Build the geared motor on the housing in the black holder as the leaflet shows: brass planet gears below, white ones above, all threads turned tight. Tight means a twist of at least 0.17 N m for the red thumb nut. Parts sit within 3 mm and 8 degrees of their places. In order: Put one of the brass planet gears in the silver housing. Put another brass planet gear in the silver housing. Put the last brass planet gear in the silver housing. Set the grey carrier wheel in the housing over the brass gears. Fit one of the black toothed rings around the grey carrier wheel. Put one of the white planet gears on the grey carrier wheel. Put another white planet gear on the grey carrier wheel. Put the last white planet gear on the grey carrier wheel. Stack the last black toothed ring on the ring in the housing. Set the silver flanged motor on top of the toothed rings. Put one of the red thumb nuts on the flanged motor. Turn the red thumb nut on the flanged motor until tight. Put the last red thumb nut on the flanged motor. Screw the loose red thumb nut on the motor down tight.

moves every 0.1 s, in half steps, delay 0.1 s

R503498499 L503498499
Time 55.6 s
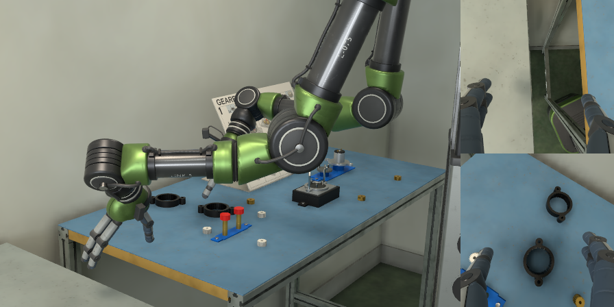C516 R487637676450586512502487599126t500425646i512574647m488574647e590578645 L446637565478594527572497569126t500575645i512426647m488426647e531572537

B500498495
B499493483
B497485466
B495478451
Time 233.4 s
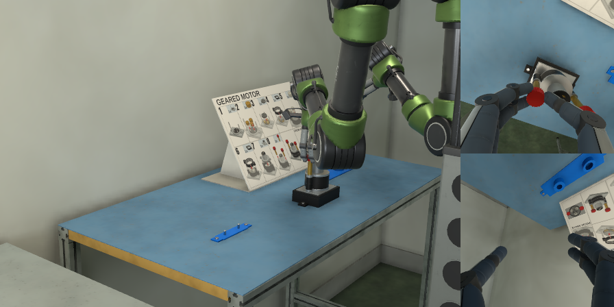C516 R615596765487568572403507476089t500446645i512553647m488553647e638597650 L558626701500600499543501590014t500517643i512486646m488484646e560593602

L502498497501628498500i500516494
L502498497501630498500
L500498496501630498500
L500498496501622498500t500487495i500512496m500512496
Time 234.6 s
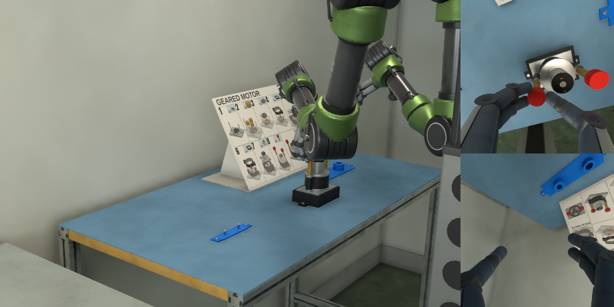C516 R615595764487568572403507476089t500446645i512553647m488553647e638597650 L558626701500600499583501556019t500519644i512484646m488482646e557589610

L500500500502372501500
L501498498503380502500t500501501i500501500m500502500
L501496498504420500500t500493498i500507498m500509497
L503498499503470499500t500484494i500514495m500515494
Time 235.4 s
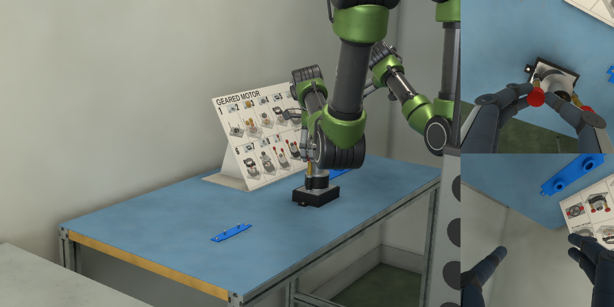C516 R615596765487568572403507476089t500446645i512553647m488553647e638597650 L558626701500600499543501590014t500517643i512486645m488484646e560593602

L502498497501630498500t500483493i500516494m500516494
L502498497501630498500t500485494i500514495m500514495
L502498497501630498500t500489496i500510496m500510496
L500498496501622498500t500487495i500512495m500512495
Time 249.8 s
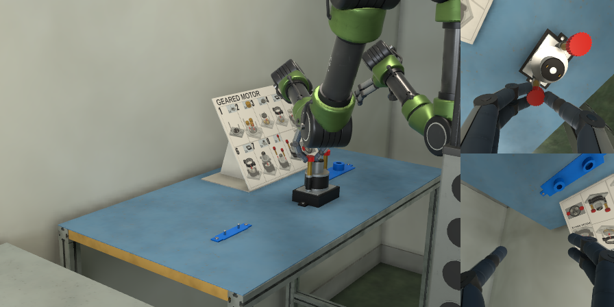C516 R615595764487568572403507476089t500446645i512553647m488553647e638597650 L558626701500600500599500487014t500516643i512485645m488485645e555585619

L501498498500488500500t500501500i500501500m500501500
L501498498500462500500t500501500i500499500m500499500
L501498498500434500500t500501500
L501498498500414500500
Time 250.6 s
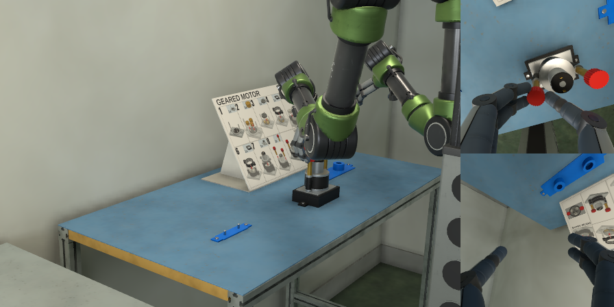C516 R615595764487568572403507476089t500446645i512553647m488553647e638597650 L558626701500600499585500553019t500519644i512483646m488482646e557589610

L501500498503480499500t500486495i500512496m500512496
L500498496500528500500t500480491i500517493m500517493
L502498497500564500500t500482492i500516494
L502498497500586500500t500485494i500513495m500513495
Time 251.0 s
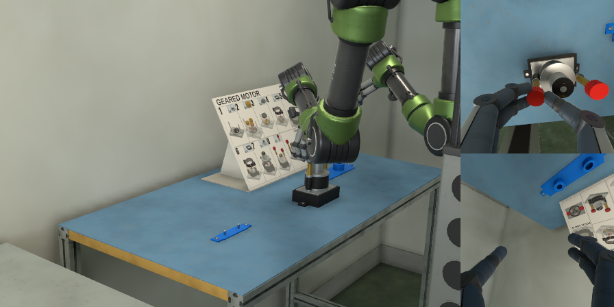C516 R615596764487568572403507476089t500446645i512553647m488553647e638597650 L558626701500600500581500559014t500516643i512485645m488485645e558591607

L500498496501594498500t500484493i500514495m500514495
L500498496501594498500
L500496496500588500500t500487495i500511496m500511496
L500496496500558500500t500496499i500504499m500504499
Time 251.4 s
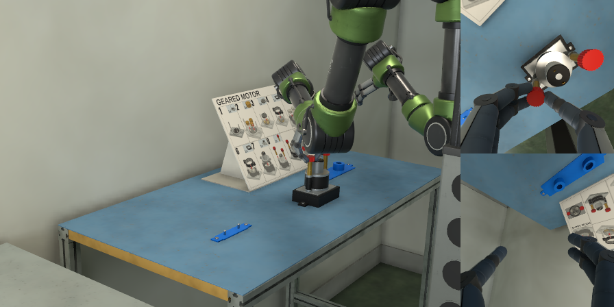C516 R615596765487568572403507476089t500446645i512553647m488553647e638597650 L558626701500600500600500508014t500516643i512485645m488485645e556587615

L500498496498520499500t500501500i500499500m500499500
L501498498500468500500t500501500i500499500m500498500
L501498498500426500500
L501498498500400500500
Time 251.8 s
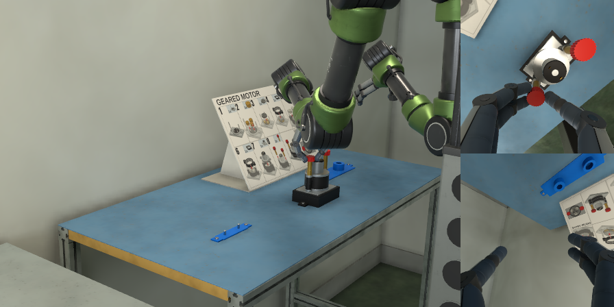C516 R615596765487568572403507476089t500446645i512553647m488553647e638597650 L558626701500600500600500502018t500518644i512483646m488482646e555586618

L499498497501392498500
L499498497502392501500m500502499
L501500498502392501500t500499499
L501498498502390501500i500500499m500501500
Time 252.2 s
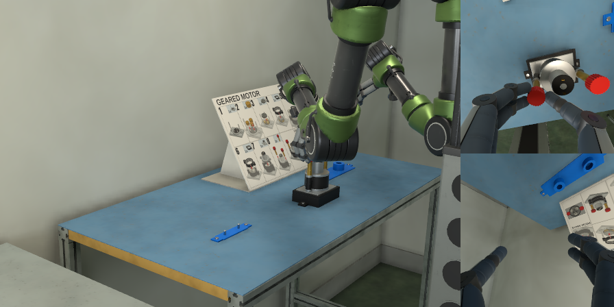C516 R615596764487568572403507476089t500446645i512553647m488553647e638597650 L558626701500600499579501561019t500519644i512483646m488482646e557590609

L500498500503396499500t500500501i500501500
L501498498503428499500t500492498i500508498m500507498
L501498498t500483493i500514495m500514495
L501498498500492500500t500482492i500516494m500516494
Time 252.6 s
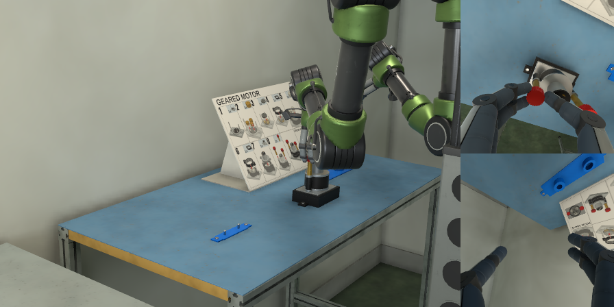C516 R615595764487568572403507476089t500446645i512553647m488553647e638597650 L558626702500600500535500594016t500517644i512484646m488483646e560593602

L501498498500502500500t500482492i500516494m500516494
L501498498500506500500
L502498497500510500500
L502498497500540500500
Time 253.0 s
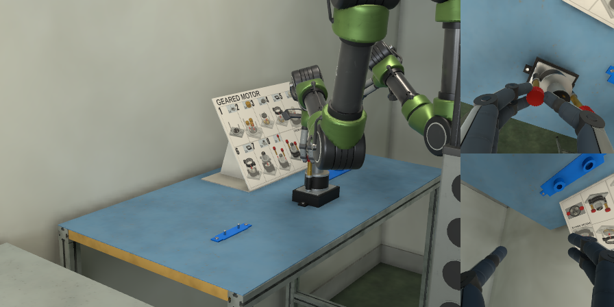C516 R614596765487568572403507476089t500446645i512553647m488553647e638597650 L558626702500600500536500593014t500516643i512485645m488484645e560593602

L502498497500574500500
L502498497500598500500
L502498497501608498500
L500498496501610498500
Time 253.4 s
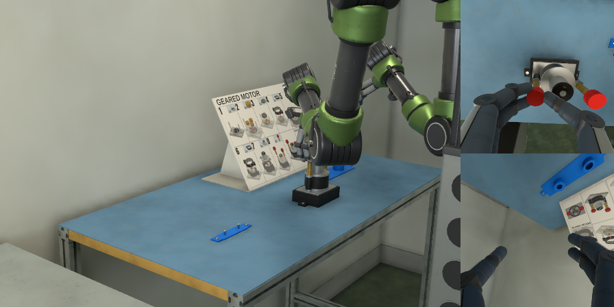C516 R615596765487568572403507476089t500446645i512553647m488553647e638597650 L558626702499600499571501570014t500516643i512484646m488485645e559591605

L501498494501610498500
L501498494501610498500
L500498496501606498500
L500498496500576500500
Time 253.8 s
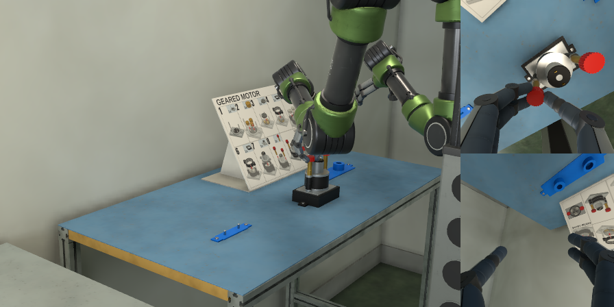C516 R615596765487568572403507476089t500446645i512553647m488553647e638597650 L558626701500600500599500512014t500516643i512485646m488485645e556588614

L500498496500540500500
Li500518493m500512495
hold
hold
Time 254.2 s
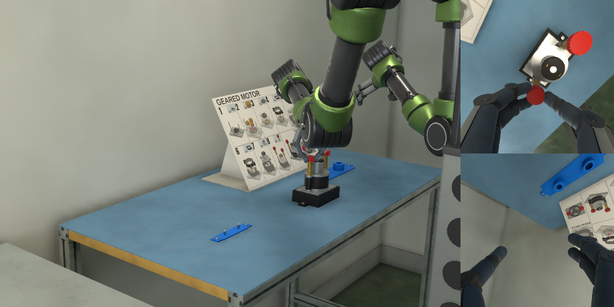C516 R615595764487568572403507476089t500446645i512553647m488553647e638597650 L558626701500600500599500487013t500516643i512484646m488487645e555585619

L500498500500498500500t500491497i500510497m500505498
Lt500501500i500501500m500501500
L500498500500496500500t500501500i500499500m500499500
Lt500501500i500499500m500498500
L502500501500496500500
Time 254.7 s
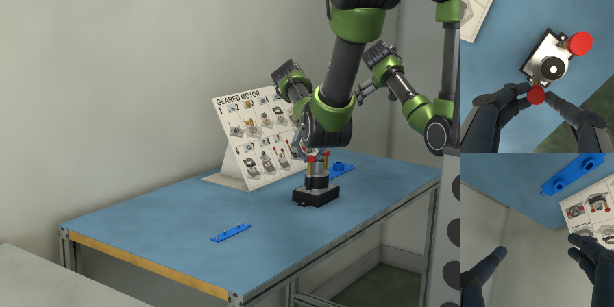C516 R615595764487568572403507476089t500446645i512553647m488553647e638597650 L558626701500600500599500488017t500518644i512482646m488486645e555585619

L502500501502490501500
L500498500502462501500
L500498500502432501500m500501499
L500498500500410500500
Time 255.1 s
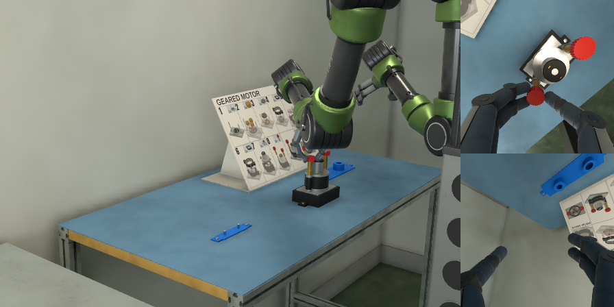C516 R615596765487568572403507476089t500446645i512553647m488553647e638597650 L558626701500600500600500501019t500518644i512482646m488484646e555586618

L500500500500408500500t500504502i500504500m500498501
L501498498501436498500m500498501
Li500504500m500498501
L502498497502494501500t500496499i500502499m500502499
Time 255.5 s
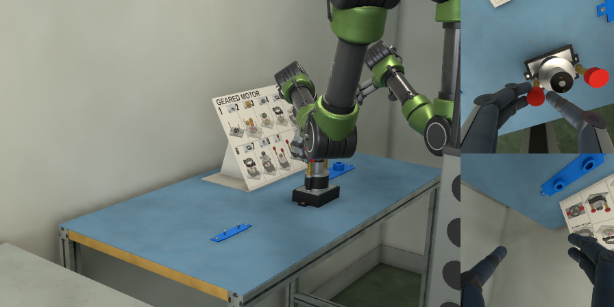C516 R615595764487568572403507476089t500446645i512553647m488553647e638597650 L558626701500600500589500546022t500522645i512484647m488481646e557589611

L502500497502502501500t500487495i500509496m500510497
L502500497500504500500t500479491i500515493m500516494
L502498497500510500500t500481491i500517493m500516494
L500498496500536500500i500517493m500516494
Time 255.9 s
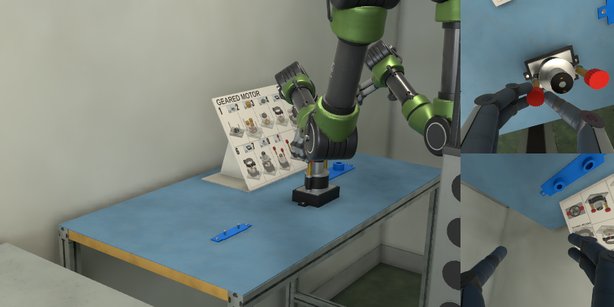C516 R614596765487568572403507476089t500446645i512553647m488553647e638597650 L558627701500600500589500546015t500516643i512485646m488484645e557590610

L500498496500566500500t500484493i500515494m500514495
L500498496500588500500t500488495i500513495m500511496
L502496497501592498500t500485494i500515494m500511496
L501496498501568498500t500483493i500518493m500512495
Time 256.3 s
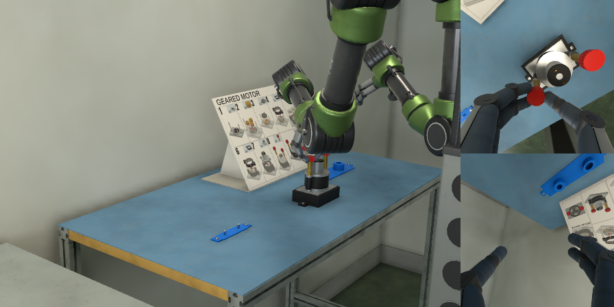C516 R615595764487568572403507476089t500446645i512553647m488553647e638597650 L558627701499600500600501510014t500517643i512484646m488486645e556587615

Lt500482492i500519492m500513495
Lm500511495
Li500520492m500510496
hold
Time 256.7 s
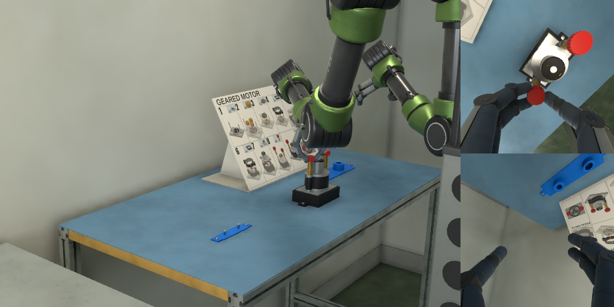C516 R614595764487568572403507476089t500446645i512553647m488553647e638597650 L558627701500600500599500487013t500516643i512484646m488487645e555585619

Lt500486494i500515494m500507497
Lt500495498i500505498m500503499
L500498500500498500500t500501500i500499500m500499500
L500498500500496500500t500502500i500499500m500498500
hold
L500498500502494501500
L500498500502490501500
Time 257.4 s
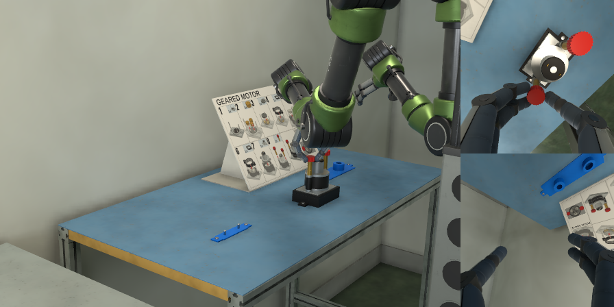C516 R615595764487568572403507476089t500446645i512553647m488553647e638597650 L558626701500600500599500488018t500519644i512481646m488485645e555585619

L500498500500472500500
L500498500500450500500
L500498500500434500500
L501498498500432500500t500504502i500504500m500498501
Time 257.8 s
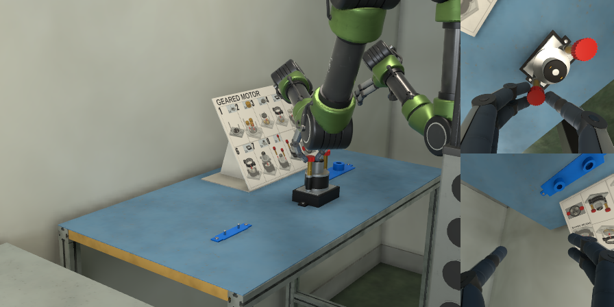C516 R615596765487568572403507476089t500446645i512553647m488553647e638597650 L558626701500600500600500502019t500519644i512482646m488484645e555586617

L501500498500452500500m500498501
Li500504500
L502500497502496501500t500497499i500503499m500503499
Lt500487496i500509497m500510497
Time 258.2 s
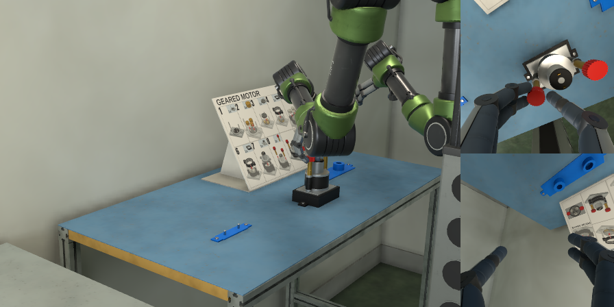C516 R615595764487568572403507476089t500446645i512553647m488553647e638597650 L558626701500600499594500533022t500522645i512484647m488482646e556588613

L502498497500504500500t500479491i500515493m500516494
L502498497500508500500t500481492i500516493m500516494
L502498497500528500500t500481492i500518493m500517494
L500498496501550498500t500482492
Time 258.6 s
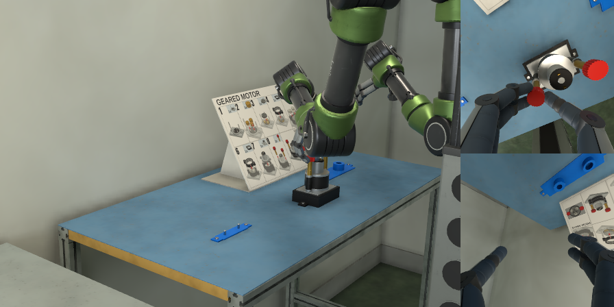C516 R614596765487568572403507476089t500446645i512553647m488553647e638597650 L558627701500600500595500531014t500517644i512485646m488484646e556588613

L500498496501566498500
L500498496500568500500
L500498496500550500500
hold
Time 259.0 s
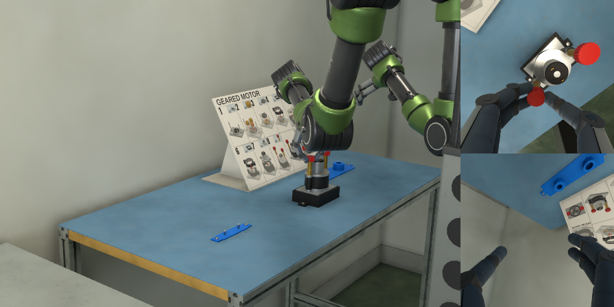C516 R615596765487568572403507476089t500446645i512553647m488553647e638597650 L558627701500600500600500499014t500517644i512485646m488486646e556586617

L501498498
Li500519492m500512495
hold
Lt500486494i500515494m500509496
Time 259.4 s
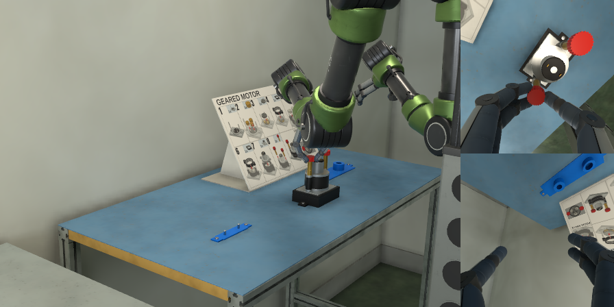C516 R614596764487568572403507476089t500446645i512553647m488553647e638597650 L558627701500600500599500488013t500517644i512484647m488487645e555585619

Lt500495499i500505499m500503499
L501498498500498500500t500501500i500499500m500499500
Lt500502500i500498500m500498500
L500498500500496500500t500502500m500498500
L500498500500496500500
L500498500500492500500
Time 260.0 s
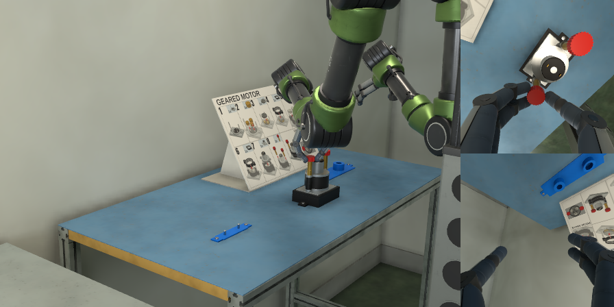C516 R615595764487568572403507476089t500446645i512553647m488553647e638597650 L558626701500600500599500489019t500519644i512482647m488485646e555585619

L501498498500474500500
L501500498500450500500m500501499
L501500498502434501500
L501498498503432499500t500499502i500505500m500499501
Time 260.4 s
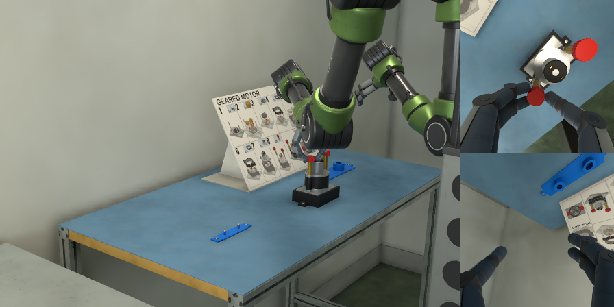C516 R615596765487568572403507476089t500446645i512553647m488553647e638597650 L558626701500600499600500503020t500520644i512482647m488483646e556586617

L501498498503454499500
Lt500497501i500502500
L499500497500496500500t500495500i500500499
L500500496500502500500t500496498i500505498m500504498
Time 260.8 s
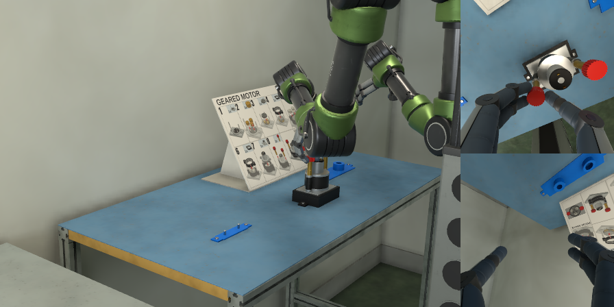C516 R615595764487568572403507476089t500446645i512553647m488553647e638597650 L558626701500600500594500533019t500519646i512484647m488482647e556589612

L500500496500504500500t500489495i500512496m500511496
L500498496500508500500t500484493i500516495m500514495
L500498496500528500500
L500498496500550500500
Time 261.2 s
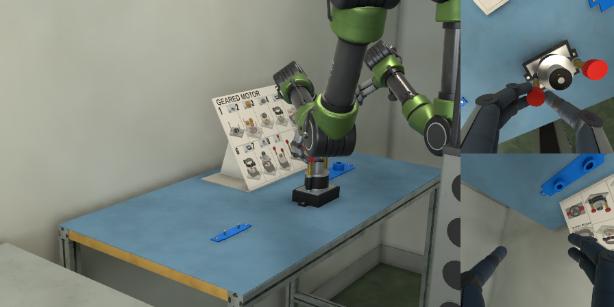C516 R615596765487568572403507476089t500446645i512553647m488553647e638597650 L558627701500600500595500531015t500517645i512485647m488484646e556588612

L500498496500566500500t500484493i500515494
L500498496500568500500t500481492i500517493m500513495
L500498496500550500500t500479490i500519492m500514494
Li500520491m500514494
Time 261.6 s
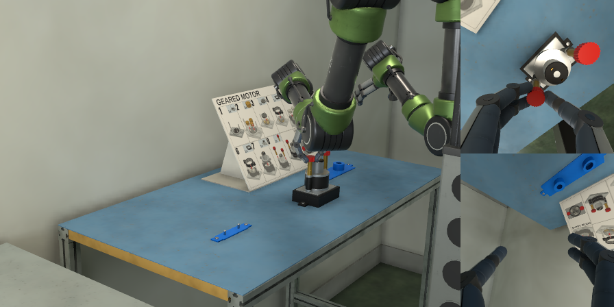C516 R615596765487568572403507476089t500446645i512553647m488553647e638597650 L558627701500600500600500499014t500516645i512485647m488485646e556586617

Lt500479490
Li500521491m500512495
hold
Lt500484493i500516494m500509497
L501496498500496500500t500494498i500506498m500503499
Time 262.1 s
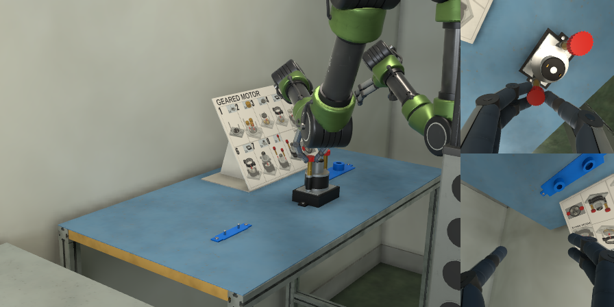C516 R615596764487568572403507476089t500446645i512553647m488553647e638597650 L558627701500600500599500487013t500516645i512484647m488487645e555585619

L501496498500494500500t500501500i500499500m500499500
L500498500500494500500t500502500i500498500m500498500
L500498500t500503500i500497500m500497500
Lt500504500i500496500m500496500
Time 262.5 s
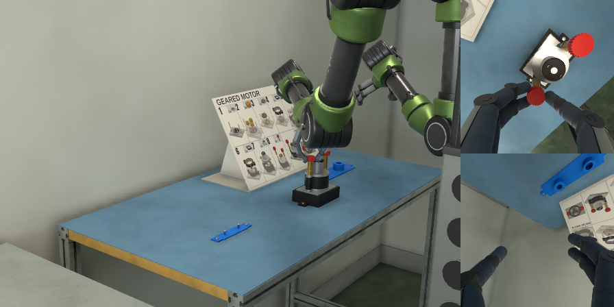C516 R615596764487568572403507476089t500446645i512553647m488553647e638597650 L558626701500600500600500490018t500519645i512482647m488484646e555585619

L501496498t500505500i500495499m500494500
Lt500503500m500494500
L500492496500498500500m500496500
L500490496501484498500i500499500m500499500
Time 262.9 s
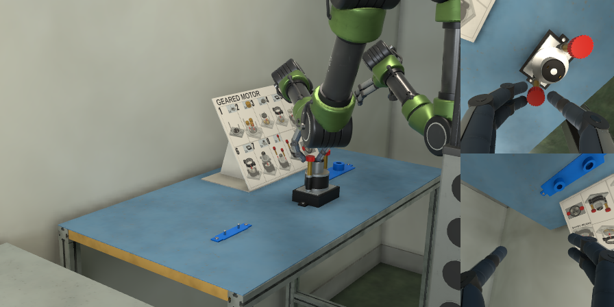C516 R615596765487568572403507476089t500446645i512553647m488553647e638597650 L558626701500600500600500490028t500523645i512477646m488478646e555585619

L500486496501470498500
L499486497500458500500i500501500
L499482494502456501500t500505500i500495500m500495500
L496468488505464503500t500514500i500487500m500486500
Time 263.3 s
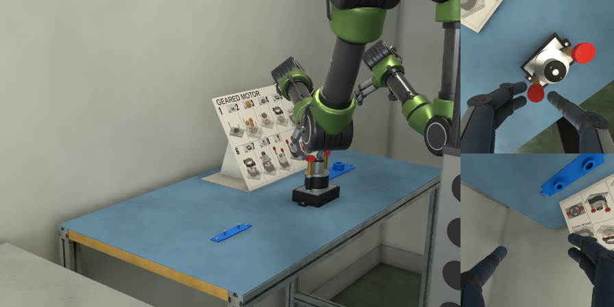C516 R615596764487568572403507476089t500446645i512553647m488553647e638597650 L558624701500600500600500508029t500523645i512477646m488477646e555586617

L491454476510474504500t500521500i500479500m500479500
L480450457518476504500t500525500i500475500m500475500
L471460437525474506500
L467474425531470507500t500510500
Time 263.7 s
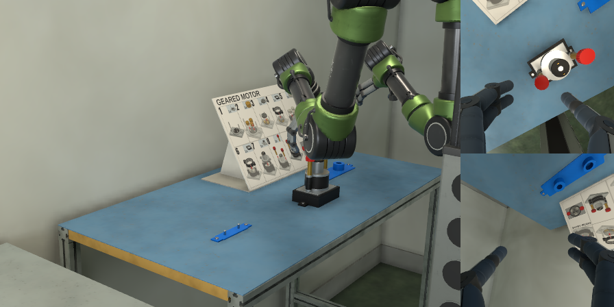C516 R615596765487568572403507476089t500446645i512553647m488553647e638597650 L556617697498600507597500526077t500548646i512454647m488454647e556589610

L468484423531468507500m500496500
L470490427532468506500
L470492432533468504500
L470492434534470502500
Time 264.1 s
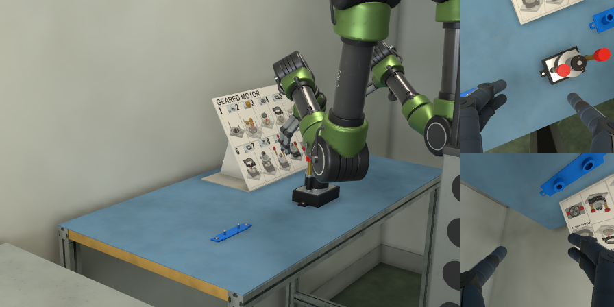C516 R615595764487568572403507476089t500446645i512553647m488553647e638597650 L550614685491597525590497544089t500554645i512448647m488447647e559596590

L472494435535470501500
L472494435535470501500
L471494433536470499500
L468492431534470498500
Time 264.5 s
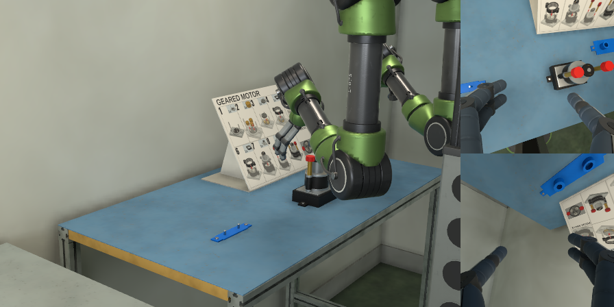C516 R615595764487568572403507476089t500446645i512553647m488553647e638597650 L544613674485589542580486558089t500554646i512448647m488447647e565597568

L469494429535472496500
L466494427536472494500
L465494424536474494500
L468494431531480496500
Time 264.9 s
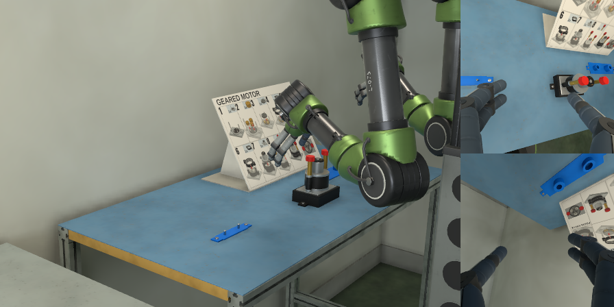C516 R614595764487568572403507476089t500446645i512553647m488553647e638597650 L538611662479579558569470566089t500554646i512448647m488447647e577593547

L476494445523486498500
L485496467513492498500
hold
hold
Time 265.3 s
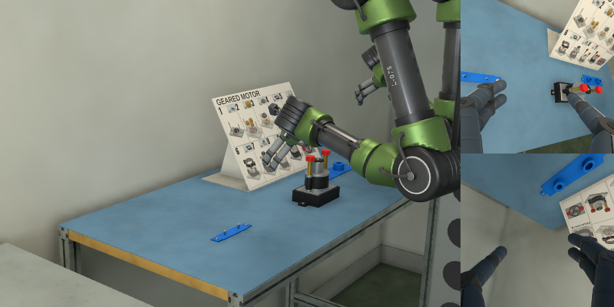C516 R615595764487568572403507476089t500446645i512553647m488553647e638597650 L534610654476572565563460567089t500554646i512447647m488447647e591587540

hold
hold
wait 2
L501500498
L500502500
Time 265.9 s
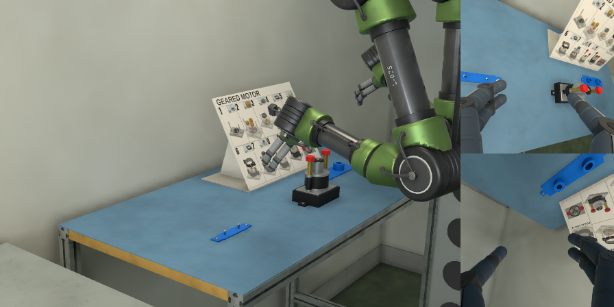C516 R615595764487568572403507476089t500446645i512553647m488553647e638597650 L534610653476572565563460567089t500554646i512447647m488447647e592586540

hold
hold
hold
hold
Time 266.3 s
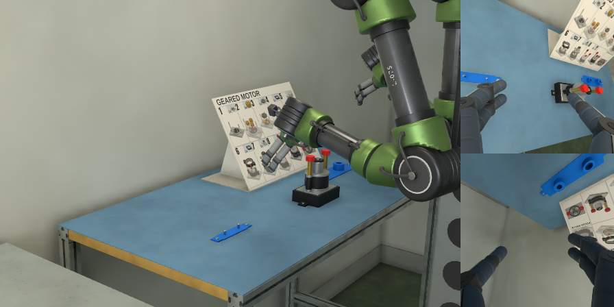C516 R615595764487568572403507476089t500446645i512553647m488553647e638597650 L534611654476572565563460567089t500554646i512447647m488447647e592586540

hold
hold
hold
hold
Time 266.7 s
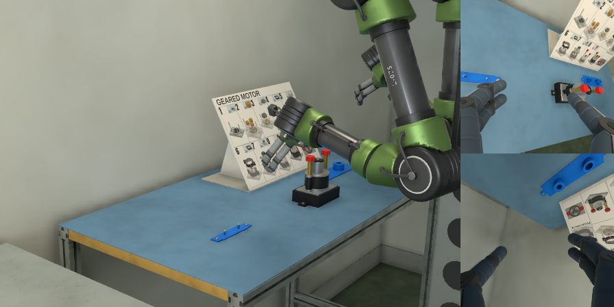C516 R615595764487568572403507476089t500446645i512553647m488553647e638597650 L534611654476572565563460567089t500554646i512447647m488447647e592586540

hold
hold
hold
hold
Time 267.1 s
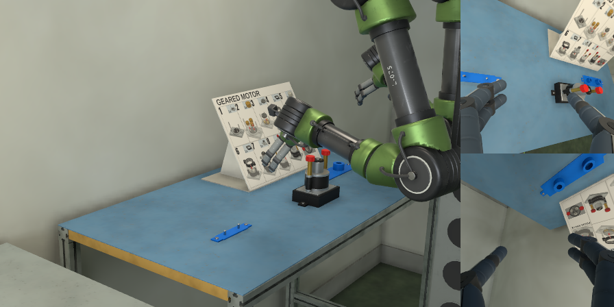C516 R615595764487568572403507476089t500446645i512553647m488553647e638597650 L534611654476572565563460567089t500554646i512447647m488447647e592586540

done
